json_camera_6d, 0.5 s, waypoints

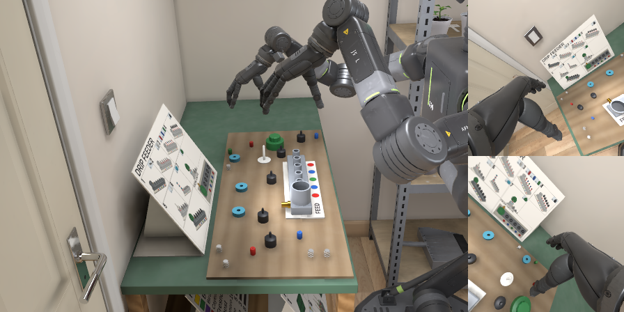R 50 -177 1586, 7 88 48, -99 12 -9, 96, tips 15 -12 123, 21 106 124, 4 106 125, -13 107 122, -28 104 102. L 130 -114 1062, 7 88 48, 100 -3 -10, 96, tips 15 12 123, 21 -106 124, 4 -106 125, -13 -107 122, -28 -104 102. Base. Camera 843, -7 -87 -49
{"right": {"position": [0.050, -0.177, 1.586], "rotation": [0.139, 0.466, -0.874, -0.988, 0.124, -0.091], "gripper": 0.096, "thumb": [0.015, -0.012, 0.123], "index": [0.021, 0.106, 0.124], "middle": [0.004, 0.106, 0.125], "ring": [-0.013, 0.107, 0.122], "little": [-0.028, 0.104, 0.102]}, "left": {"position": [0.130, -0.114, 1.062], "rotation": [0.071, -0.483, 0.873, 0.995, -0.026, -0.096], "gripper": 0.096, "thumb": [0.015, 0.012, 0.123], "index": [0.021, -0.106, 0.124], "middle": [0.004, -0.106, 0.125], "ring": [-0.013, -0.107, 0.122], "little": [-0.028, -0.104, 0.102]}, "base": [0.000, 0.000, 0.000]}

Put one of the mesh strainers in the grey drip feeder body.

{"right": {"position": [0.049, -0.174, 1.574], "rotation": [0.142, 0.477, -0.867, -0.988, 0.126, -0.092], "gripper": 0.096, "thumb": [0.015, -0.012, 0.123], "index": [0.021, 0.106, 0.124], "middle": [0.004, 0.106, 0.125], "ring": [-0.013, 0.107, 0.122], "little": [-0.028, 0.104, 0.102]}, "left": {"position": [0.130, -0.105, 1.051], "rotation": [0.069, -0.494, 0.866, 0.995, -0.027, -0.094], "gripper": 0.096, "thumb": [0.015, 0.012, 0.123], "index": [0.021, -0.106, 0.124], "middle": [0.004, -0.106, 0.125], "ring": [-0.013, -0.107, 0.122], "little": [-0.028, -0.104, 0.102]}, "base": [-0.005, 0.060, 0.061]}
